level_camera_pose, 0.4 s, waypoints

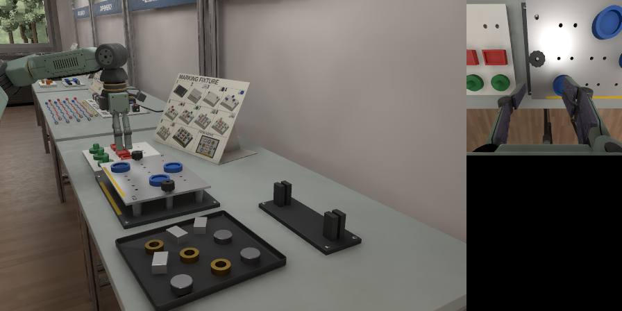R -335 319 1112, 0 100 0, 47 0 -88, 67. Base. Camera 1305, 0 31 95, 100 0 0
R416580528500600500547500412067 B500500500

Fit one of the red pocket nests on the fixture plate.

R412582557500600500547500412069
